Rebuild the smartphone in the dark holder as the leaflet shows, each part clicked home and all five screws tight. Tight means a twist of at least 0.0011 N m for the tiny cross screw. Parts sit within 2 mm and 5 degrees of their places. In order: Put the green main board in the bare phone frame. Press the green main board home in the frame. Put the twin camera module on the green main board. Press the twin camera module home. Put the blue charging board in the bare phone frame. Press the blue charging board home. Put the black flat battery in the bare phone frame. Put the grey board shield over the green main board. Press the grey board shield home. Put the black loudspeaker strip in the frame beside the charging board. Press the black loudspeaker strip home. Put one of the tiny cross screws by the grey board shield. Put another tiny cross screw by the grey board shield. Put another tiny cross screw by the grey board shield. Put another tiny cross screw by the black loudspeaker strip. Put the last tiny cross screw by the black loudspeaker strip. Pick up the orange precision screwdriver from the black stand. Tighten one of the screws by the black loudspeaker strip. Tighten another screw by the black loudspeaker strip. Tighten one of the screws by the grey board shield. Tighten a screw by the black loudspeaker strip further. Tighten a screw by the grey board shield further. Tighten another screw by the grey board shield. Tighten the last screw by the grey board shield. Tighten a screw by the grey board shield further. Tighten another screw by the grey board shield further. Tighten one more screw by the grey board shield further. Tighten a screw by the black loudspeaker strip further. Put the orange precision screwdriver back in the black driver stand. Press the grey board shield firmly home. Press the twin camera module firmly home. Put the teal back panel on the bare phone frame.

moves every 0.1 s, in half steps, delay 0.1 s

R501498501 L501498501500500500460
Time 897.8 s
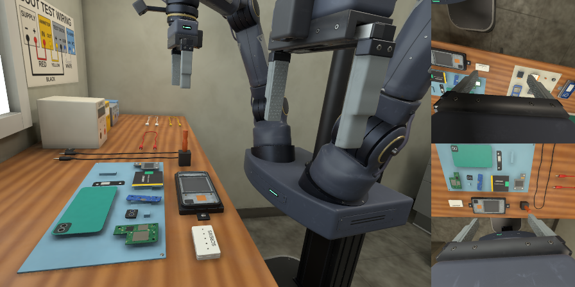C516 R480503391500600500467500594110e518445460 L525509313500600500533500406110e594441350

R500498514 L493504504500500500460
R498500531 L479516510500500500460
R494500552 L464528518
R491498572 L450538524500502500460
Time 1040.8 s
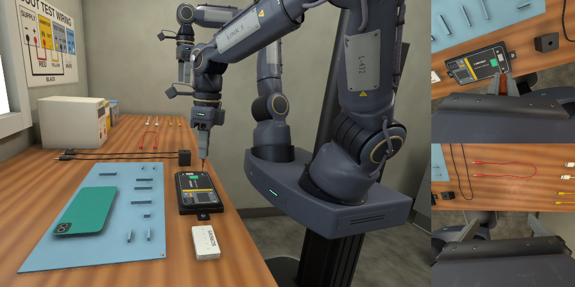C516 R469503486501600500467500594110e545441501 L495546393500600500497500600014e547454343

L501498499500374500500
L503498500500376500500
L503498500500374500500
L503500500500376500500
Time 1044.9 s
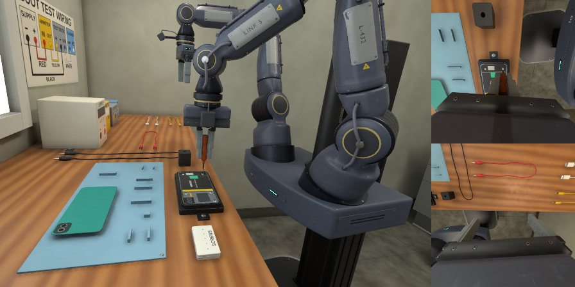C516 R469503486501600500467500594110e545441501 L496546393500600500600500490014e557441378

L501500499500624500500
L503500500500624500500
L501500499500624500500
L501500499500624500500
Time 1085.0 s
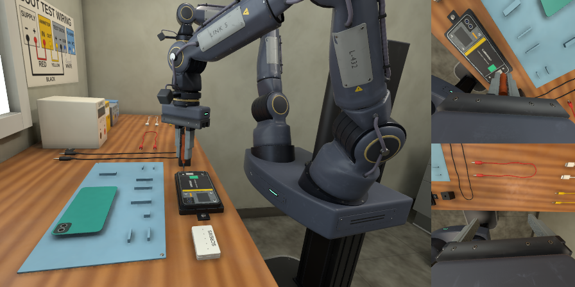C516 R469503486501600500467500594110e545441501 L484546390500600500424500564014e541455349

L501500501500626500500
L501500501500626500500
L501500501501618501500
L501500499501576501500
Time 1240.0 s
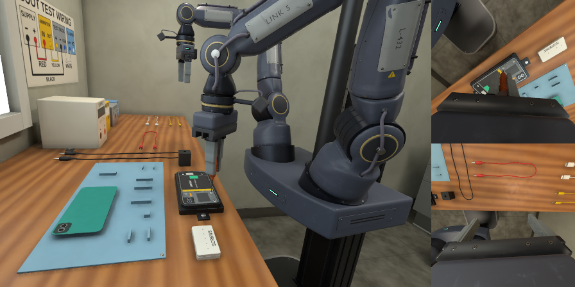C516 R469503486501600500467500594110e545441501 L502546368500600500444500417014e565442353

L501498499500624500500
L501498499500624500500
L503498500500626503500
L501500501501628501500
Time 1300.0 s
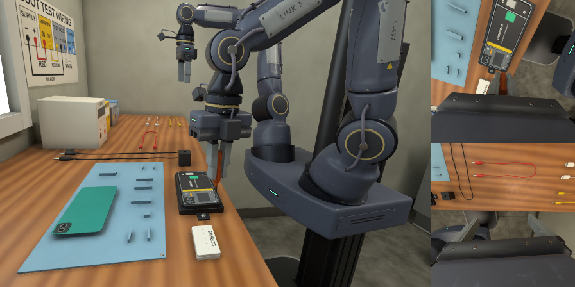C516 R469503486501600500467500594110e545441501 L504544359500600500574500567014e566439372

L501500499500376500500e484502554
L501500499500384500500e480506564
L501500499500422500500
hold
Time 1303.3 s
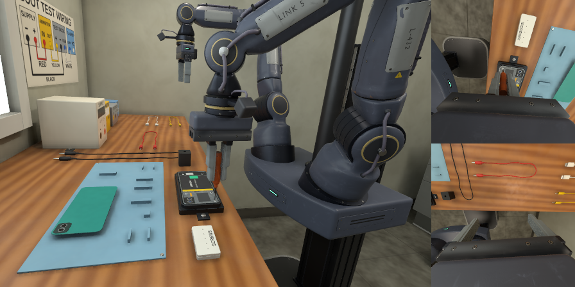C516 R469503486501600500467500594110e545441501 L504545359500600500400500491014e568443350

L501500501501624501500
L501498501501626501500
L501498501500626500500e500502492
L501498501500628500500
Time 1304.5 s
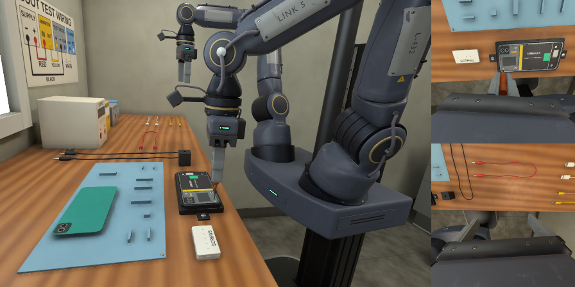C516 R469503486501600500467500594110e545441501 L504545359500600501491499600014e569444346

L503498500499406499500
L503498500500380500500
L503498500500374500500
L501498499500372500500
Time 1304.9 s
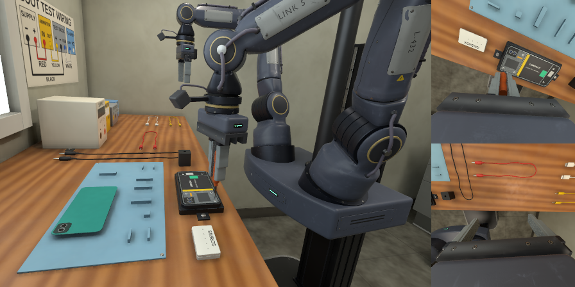C516 R469503486501600500467500594110e545441501 L504545359500600500432500574014e569443348

L501498499500374500500
L503498500500374500500
L503500500500376500500
L503500500499372499500
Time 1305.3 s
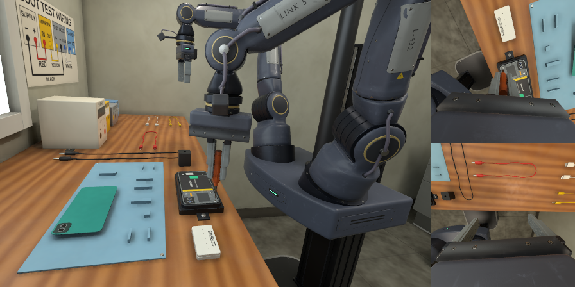C516 R469503486501600500467500594110e545441501 L504544359500600500400500494014e569442351

L501500501500372500500
L501498501500372500500e498494523
L503498500500374500500
L503498500500376500500
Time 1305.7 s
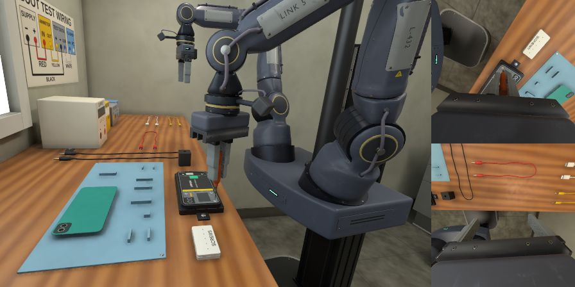C516 R469503486501600500467500594110e545441501 L504545359500600500443500418014e569441355

L503498500500374500500
L501500501500372500500
L501500501500372500500
L501498501500376500500
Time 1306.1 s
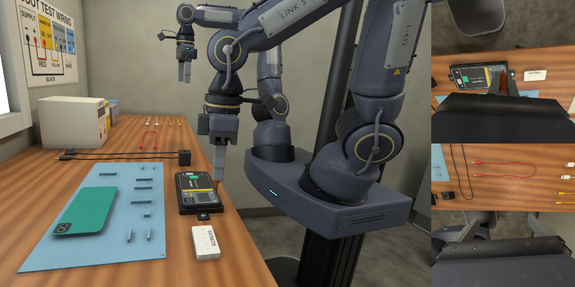C516 R469503486501600500467500594110e545441501 L504545359500600500529500404014e568440358

L503498500500376500500
L501498501500372500500
L501500501500372500500e494494533
L501498501500376500500
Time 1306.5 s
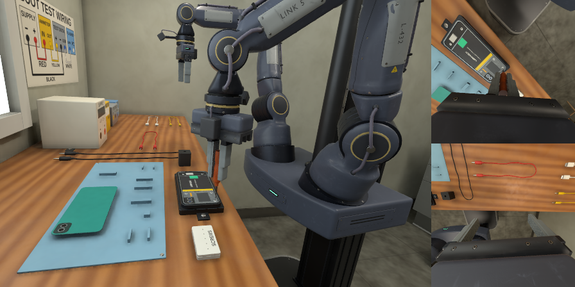C516 R469503486501600500467500594110e545441501 L504544359500600500593500463014e567439363

L503498500500376500500
L501498499500374500500
L501500499500372500500
L500500500499374501500
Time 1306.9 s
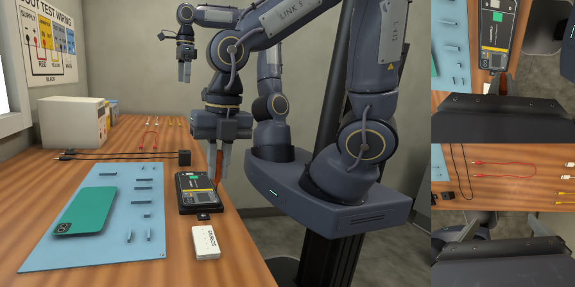C516 R469503486501600500467500594110e545441501 L504544359500600500588499548014e566439370

L501500499499374501500
L501500499500374500500
L501500499500380500500e478506563
L500500500500422500500
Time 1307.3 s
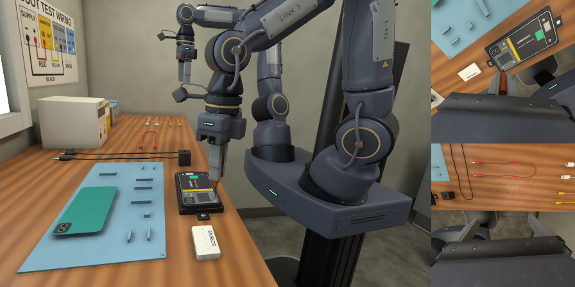C516 R469503486501600500467500594110e545441501 L504545359500600500517500598014e563439381

L501500501500470500500
hold
hold
Le496502510
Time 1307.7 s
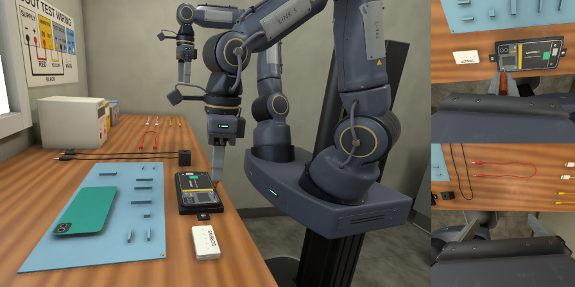C516 R469503486501600500467500594110e545441501 L504545359500600500494500600014e562440383

L503502500500508500500e495504517
L503502500500550500500e500500497
L504502499500596500500
L504500499500622500500e519492437
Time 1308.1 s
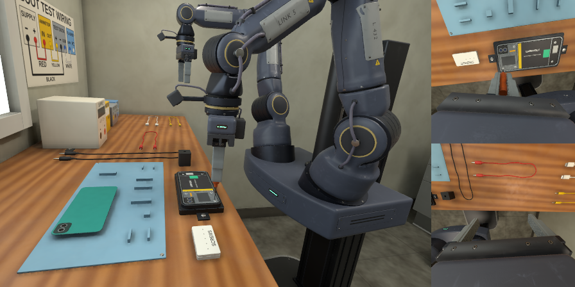C516 R469503486501600500467500594110e545441501 L504545359500600500516500599014e562440382

L503500500501626501500
L503498500501624501500
L503498500501626501500
L503498500500626500500
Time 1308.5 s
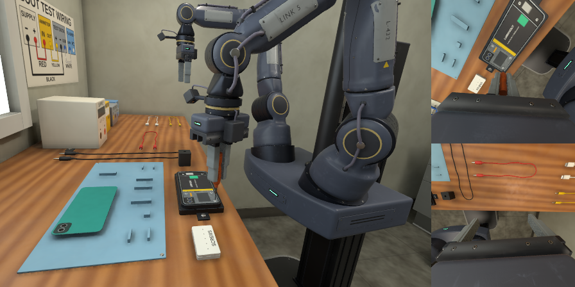C516 R469503486501600500467500594110e545441501 L504545359500600500587500550014e566439370

L503498500500626500500
L501498499500626500500
L501500499500624500500
L501500499501626501500
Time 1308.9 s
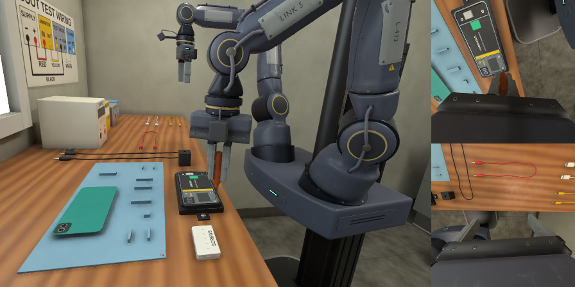C516 R469503486501600500467500594110e545441501 L504545359500600500593500463014e567440363

L503498500501624501500
L503498500500626500500
L503498500499626501500
L501500499500626500500
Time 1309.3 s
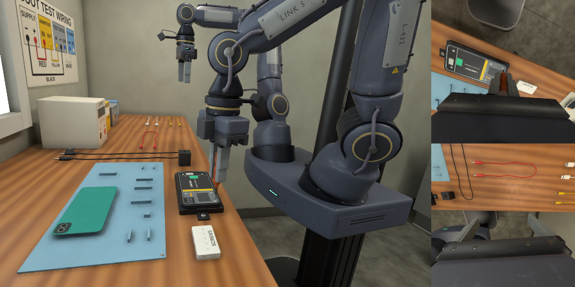C516 R469503486501600500467500594110e545441501 L504545359500600500530500405014e568440358

L501500499500626500500
L500500500500624500500
L501498499499626501500
L501498499500626500500
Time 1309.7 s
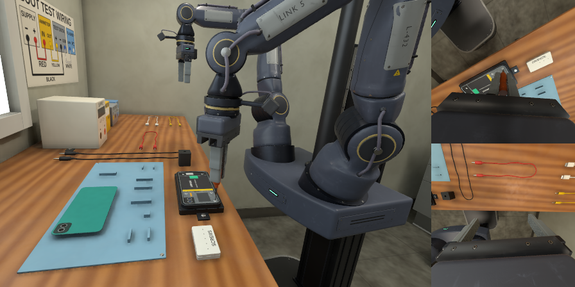C516 R469503486501600500467500594110e545441501 L504545359500600500445500416014e568442354

L501498499500628500500
L500500500501626501500e500502489
L501500501501626501500
L503498503500624500500
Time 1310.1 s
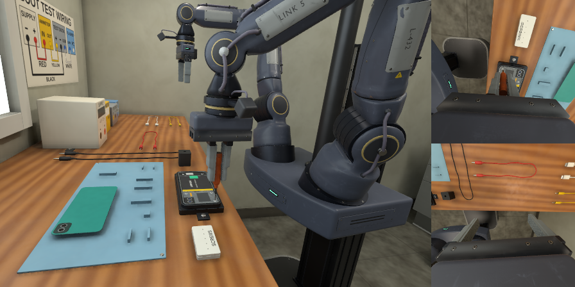C516 R469503486501600500467500594110e545441501 L504545359500600500400500492014e568442351

L503498500500624500500
L501498501500628500500
L500498500501628501500
L501500501501626501500
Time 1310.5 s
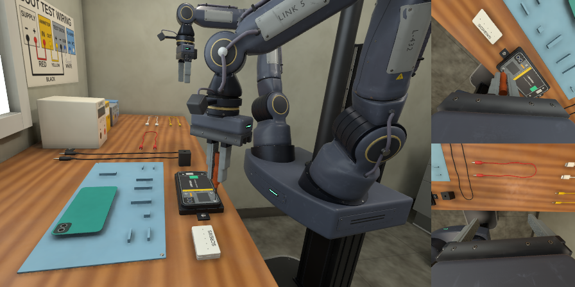C516 R469503486501600500467500594110e545441501 L504545359500600500430500572014e568443347

L503500500501620501500
L501500501499578501500
L500498500499532501500
L501498501500506500500
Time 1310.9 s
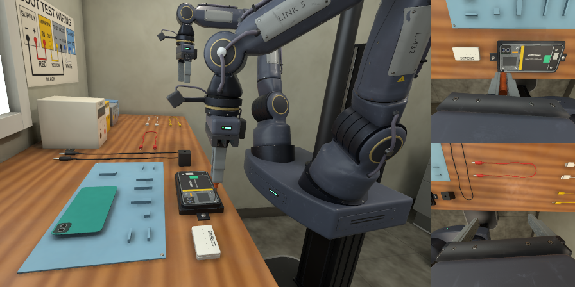C516 R469503486501600500467500594110e545441501 L504545359500600500490500600014e569444345

hold
hold
L503496500
L503494500500492500500
L501494499500450500500
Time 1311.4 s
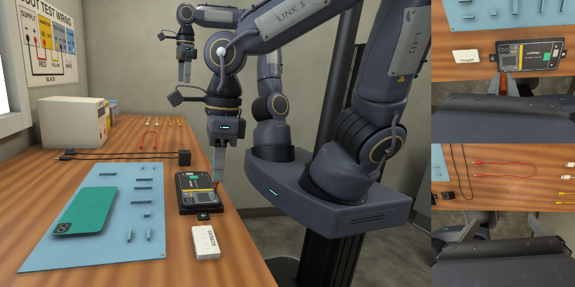C516 R469503486501600500467500594110e545441501 L504545359500600500491500600014e569444345

L501496499500404500500
L501498499500380500500
L503498500500376500500
L503498500500376500500
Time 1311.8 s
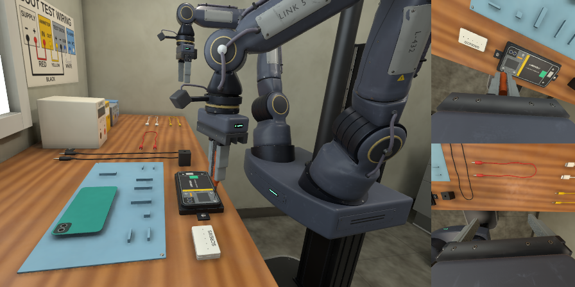C516 R469503486501600500467500594110e545441501 L504545359500600500432500574014e569443348

L503498500500372500500
L501500499499372499500e496494521
L503500500500374500500
L503498500500374500500
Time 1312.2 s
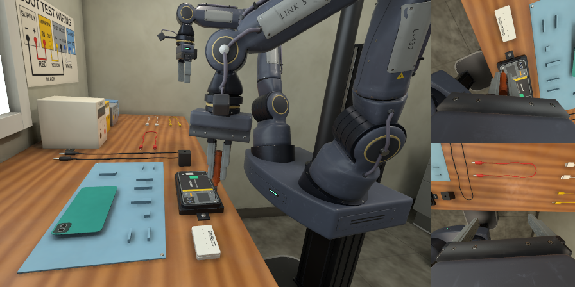C516 R469503486501600500467500594110e545441501 L504545359500600500400500493014e569442351

L503498500500374500500
L503498500500374500500
L503500500500374500500
L503498500500376500500
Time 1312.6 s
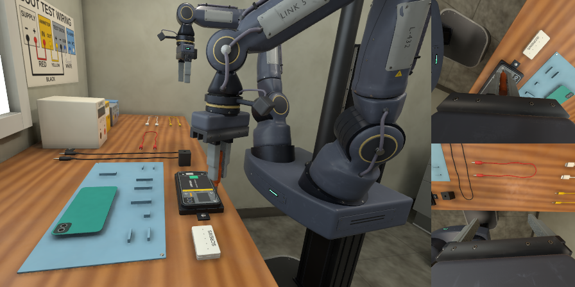C516 R469503486501600500467500594110e545441501 L504545359500600500443500418014e569441354

L501498501500374500500
L501498501500374500500e493494524
L503500500500372500500
L501500501500374500500
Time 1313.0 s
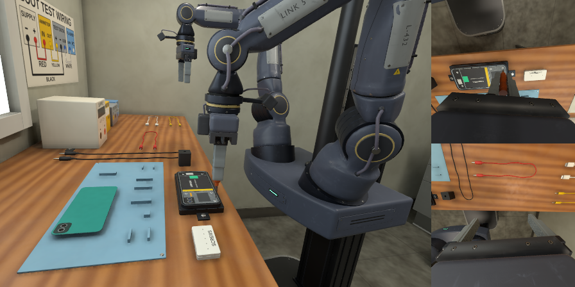C516 R469503486501600500467500594110e545441501 L504544359500600500528500404014e568440359

L501500501500372500500
L501498501500372500500
L503498500501376501500
L503498500501374501500
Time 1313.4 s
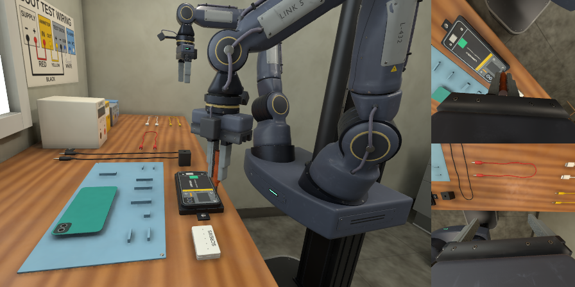C516 R469503486501600500467500594110e545441501 L504544359500600500592500462014e567439363

L501500499500372500500
L500500500500374500500e488498541
L500498500500374500500
L503498500500374500500
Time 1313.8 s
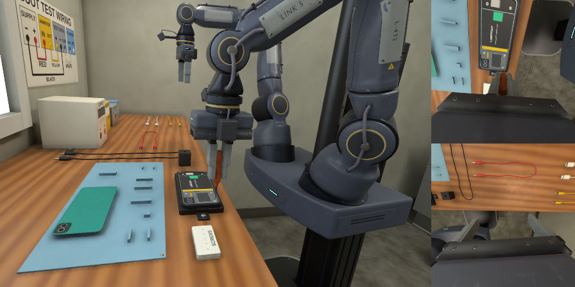C516 R469503486501600500467500594110e545441501 L504545359500600500588500548014e566439371

L501500499500372500500
L501500499500374500500
L501500499499384499500e480506561
L503500500499424499500
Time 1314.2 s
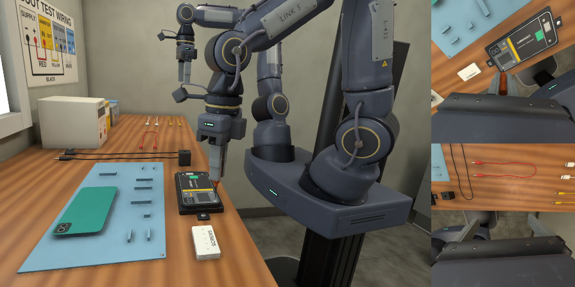C516 R469503486501600500467500594110e545441501 L504545359500600501518499598014e563439381

L501500501500468500500
hold
hold
L501500499500500500500e496502510
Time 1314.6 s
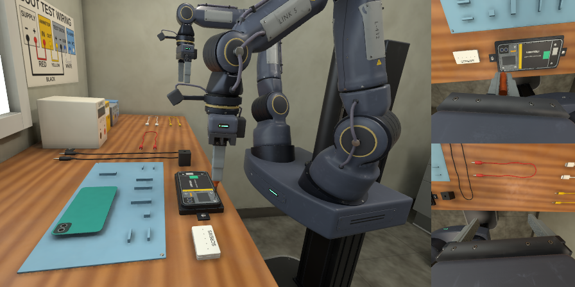C516 R469503486501600500467500594110e545441501 L504545359500600500494500600014e562440383

L501502499500508500500e492504517
L501502501500550500500e497500497
L503502500500594500500
L504502499500620500500e519492437
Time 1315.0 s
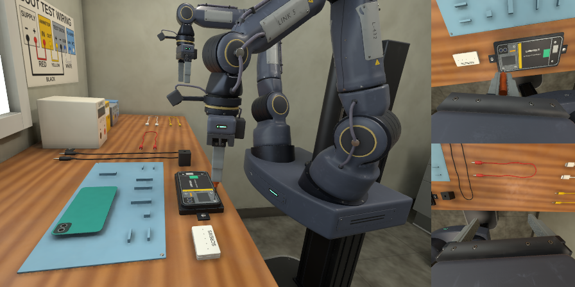C516 R469503486501600500467500594110e545441501 L504545359500600500516500599014e562439382

L503500500501626501500
L503498500501626501500
L503500500500624500500
L503500500500624500500
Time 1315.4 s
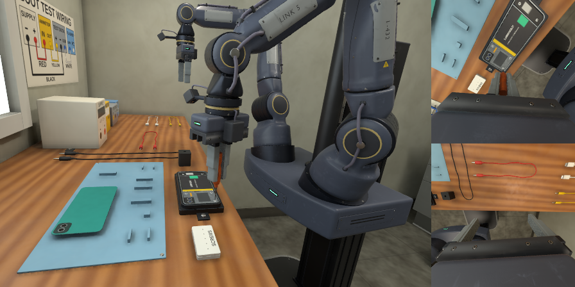C516 R469503486501600500467500594110e545441501 L504545359500600500587500549014e565439370

L503498500500624500500
L503498500501628501500
L501500499501624501500
L501500499500624500500
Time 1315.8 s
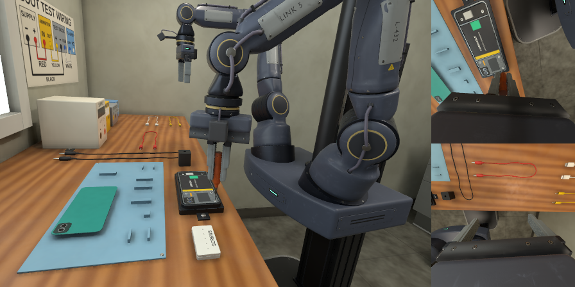C516 R469503486501600500467500594110e545441501 L504545359500600500593500463014e567439363

L501498499500626500500
L501500499500626500500
L503500500500628500500
L503498500499626501500
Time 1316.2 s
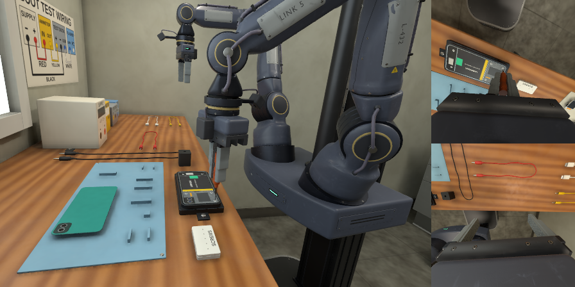C516 R469503486501600500467500594110e545441501 L504545359500600500530500405014e567440358

L503500500500626500500
L501500499500628500500
L501500499500624500500
L501498499501626501500
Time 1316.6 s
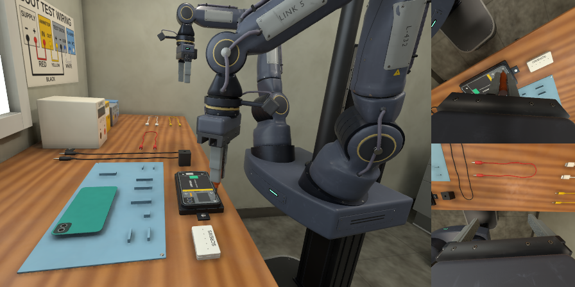C516 R469503486501600500467500594110e545441501 L504545359500600500445500417014e568441354

L501498499500626500500
L500500500500626500500e500504492
L500500500500626500500
L501498501501626501500
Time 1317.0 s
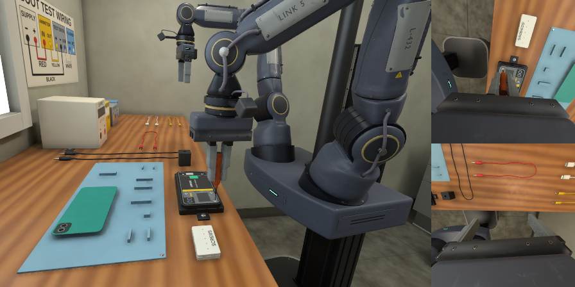C516 R469503486501600500467500594110e545441501 L504546359500600500400500490014e568443351

L503498500501628501500
L503500500499626501500
L501500501499628501500
L501498501500628500500
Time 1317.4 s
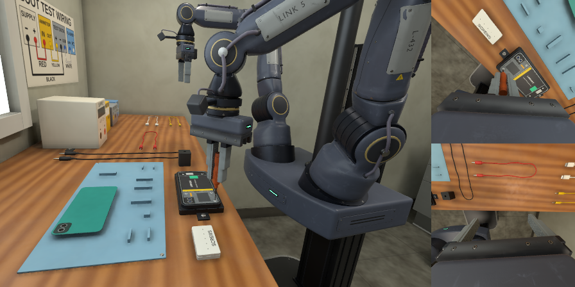C516 R469503486501600500467500594110e545441501 L504546359500600500431500572014e569444348

L501498501501616501500
L501498501501578501500
hold
L501498501501506499500
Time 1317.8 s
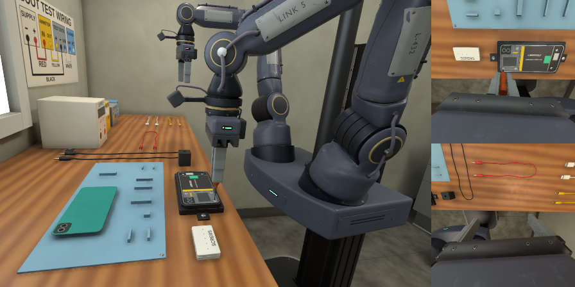C516 R469503486501600500467500594110e545441501 L504545359499600500491500600014e569444346

hold
hold
L503496500
L503494500499492501500
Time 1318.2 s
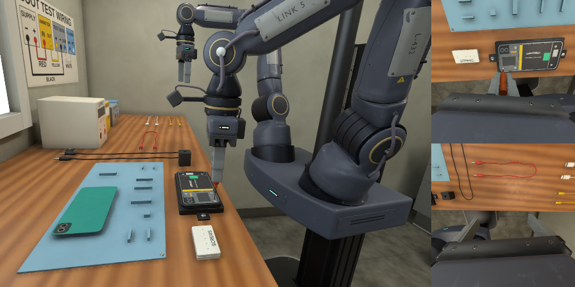C516 R469503486501600500467500594110e545441501 L504545359500600501491499600014e569445345

L501494499499450501500
L501498499500406500500
L501498499500378500500
L503498500500374500500
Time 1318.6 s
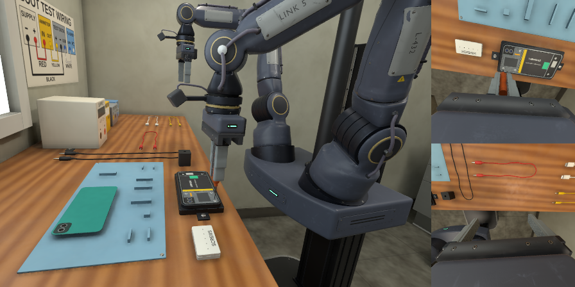C516 R469503486501600500467500594110e545441501 L504545359500600500450500587014e569444347

L503498500500374500500
L503498500500374500500
L501498499500374500500e495492520
L503500500500376500500
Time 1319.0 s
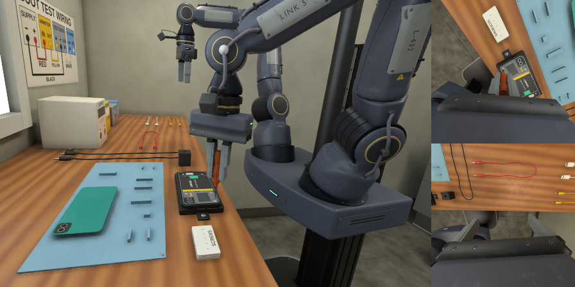C516 R469503486501600500467500594110e545441501 L504545359500600500401500515014e569442350

L503500500500374500500
L503500500501372499500
L503498500501376499500
L503498500500376500500
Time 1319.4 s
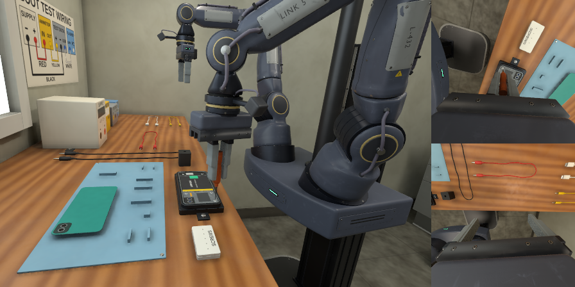C516 R469503486501600500467500594110e545441501 L504545359500600500426500432014e568441354

L503498500500374500500
L503498500500372500500
L501500501500372500500
L501500501500376500500e495496526
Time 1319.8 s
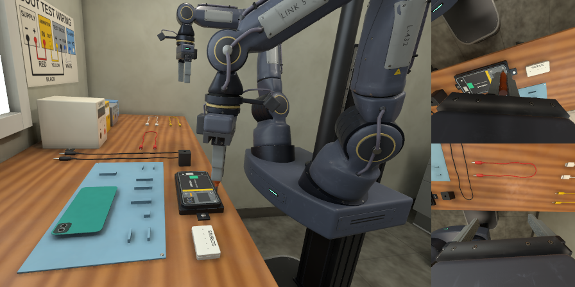C516 R469503486501600500467500594110e545441501 L504544359500600500507500400014e568440357

L501500501500374500500
L501498501500374500500
L503498500500374500500
L503498500500374500500
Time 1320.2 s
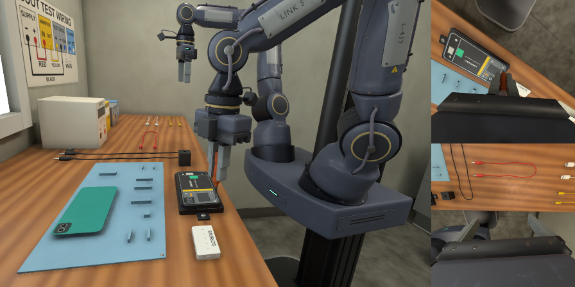C516 R469503486501600500467500594110e545441501 L504545359500600500582500443014e567440362

L503500500500374500500
L500500500500372500500
L500498500500374500500
L500498500500374500500e488498544
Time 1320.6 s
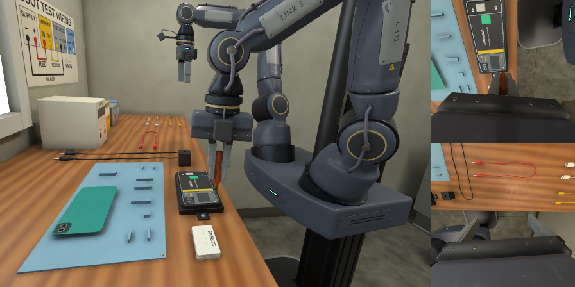C516 R469503486501600500467500594110e545441501 L504545359500600500596500528014e566439368

L501498499500376500500
L501500499500376500500
L501500499500374500500
L503500500500382500500e481506563
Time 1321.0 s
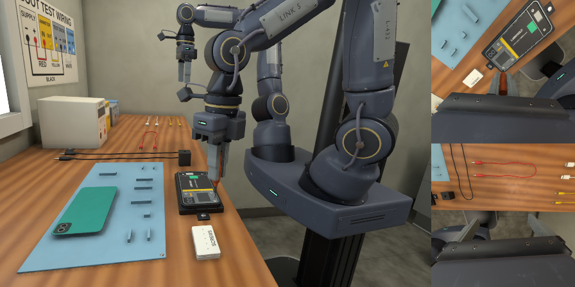C516 R469503486501600500467500594110e545441501 L504545359500600501538499592014e564439378

L501500501499424501500
hold
L501500499500496500500
hold
